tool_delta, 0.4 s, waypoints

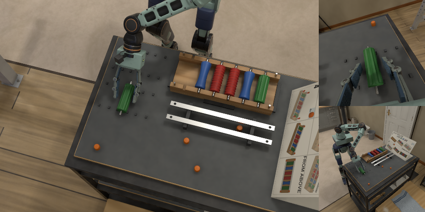R -212 1434 614, -20 72 -67, -96 0 28, 63. Camera 1485, -5 93 37, 100 6 0

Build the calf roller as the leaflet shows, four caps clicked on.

R500500499500500500460
